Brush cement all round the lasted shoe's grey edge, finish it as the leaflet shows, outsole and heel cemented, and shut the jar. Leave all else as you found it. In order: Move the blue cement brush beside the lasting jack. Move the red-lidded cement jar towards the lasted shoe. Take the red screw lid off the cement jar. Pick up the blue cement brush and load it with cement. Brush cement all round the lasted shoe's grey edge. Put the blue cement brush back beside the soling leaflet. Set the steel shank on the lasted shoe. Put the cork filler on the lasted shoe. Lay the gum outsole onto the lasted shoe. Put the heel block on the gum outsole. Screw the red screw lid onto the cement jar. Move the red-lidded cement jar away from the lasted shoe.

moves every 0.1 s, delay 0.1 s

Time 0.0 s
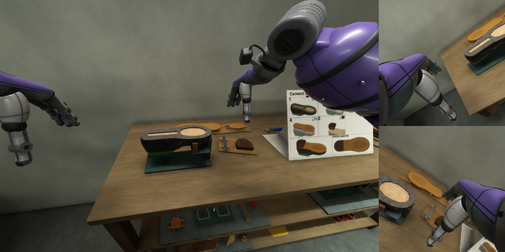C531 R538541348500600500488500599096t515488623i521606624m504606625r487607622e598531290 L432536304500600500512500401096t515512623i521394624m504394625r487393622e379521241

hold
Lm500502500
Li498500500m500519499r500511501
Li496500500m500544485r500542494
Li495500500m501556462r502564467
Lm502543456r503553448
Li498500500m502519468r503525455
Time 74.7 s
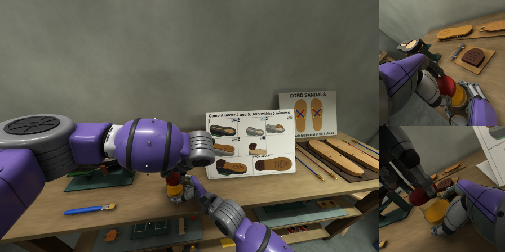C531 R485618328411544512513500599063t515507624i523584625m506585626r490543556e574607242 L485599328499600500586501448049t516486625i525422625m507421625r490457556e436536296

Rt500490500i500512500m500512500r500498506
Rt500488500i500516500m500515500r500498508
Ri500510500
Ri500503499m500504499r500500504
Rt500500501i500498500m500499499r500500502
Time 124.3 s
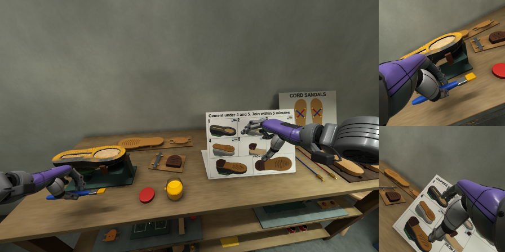C531 R555568337474590535463458583090t515494624i524600626m506599625r490540566e625527244 L410600312518598503516500401009t515468624i524444625m507443625r490457556e374538219

L500537499
L501529500
L500520500
L500511500t504479492i498509496m499510495
hold
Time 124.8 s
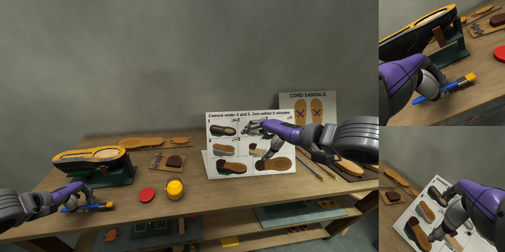C531 R555568337474590535463458583090t515494624i524600626m506599625r490540566e625527244 L410617312519598503516500401009t515468624i524444625m507443625r490457556e375544223

hold
hold
L500501500
L500503500
L500505500
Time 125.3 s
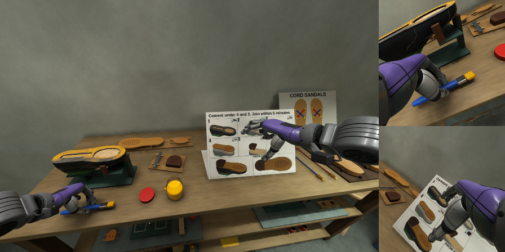C531 R555568337474590535464458583090t515494624i524600626m506599625r490540566e625527244 L410618312518598503516500401009t516467624i524443625m507443625r490457556e375544223

L500506500
L500506500
L500506500
L500504500t501488497i499507498m499506498
L500500500t500498500i500501500m500501500
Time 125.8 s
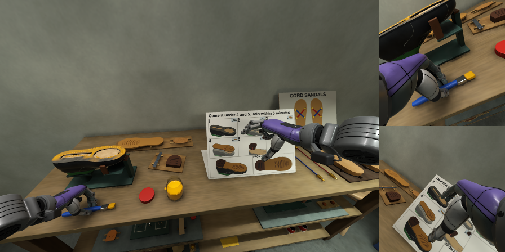C531 R555568337474590535464458583090t515494624i524600626m506599625r490540566e625527244 L410621312519598503516500401009t516467624i524443625m507443625r490457556e375545224

Lt500501500i500499500m500499500
Lt500501500i500498500m500498500
Lt500501500i500497500m500498500
Lt500502500i500497500m500497500
Lt500507499i500492500m500490500r500501503
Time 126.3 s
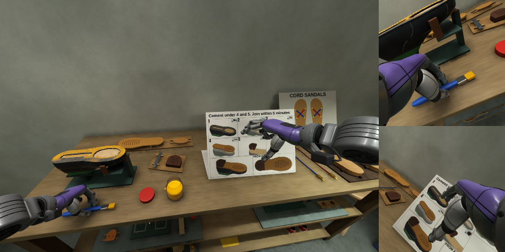C531 R555568337474590535464458583090t515494624i524600626m506599625r490540566e625527244 L410621312518598503516500401014t516470625i524441625m506441625r490457556e375545224

Lt500510500i500489500m500485500r500502506
Lt500506500m500485500r500503507
Lm500489499r500501506
Lt499500500r500500504
L501500500500500503500i499499500m500501500r500500503
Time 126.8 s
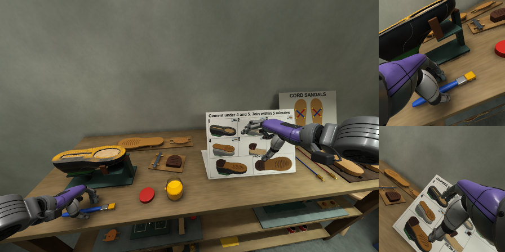C531 R555568337474590535464458583090t515494624i524600626m506599625r490540566e625527244 L410621312518598503516500401036t516478625i524430625m506425625r490460563e375545224

L501500499499500506500m500505501
L502499499499501509500
L502498500498501510500m500504500
L502499500498500509500m500502500
L502501499499500507500
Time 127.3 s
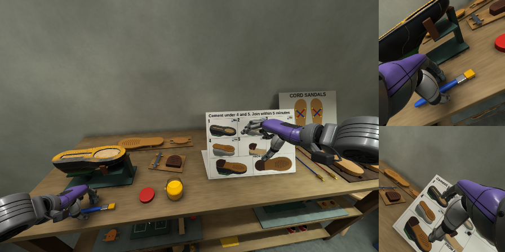C531 R555568337474590535463458583090t515494624i524600626m506599625r490540566e625527244 L410621312507600501515500401035t515478625i523429625m506428625r490460566e375547225

L501503499499500505500
L501505500
L500505500
L500500500
Lt501499500
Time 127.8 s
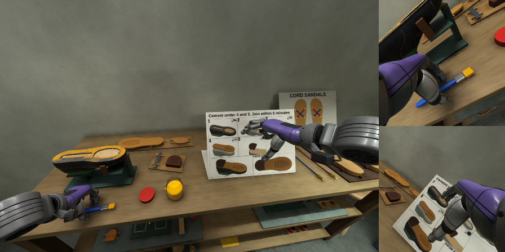C531 R555568337474590535464458583090t515494624i524600626m506599625r490540566e625527244 L411622312500600500515500401035t514478625i523429625m506429625r490460566e376549227

hold
hold
hold
hold
L499501499t500498500i500501500m500501500
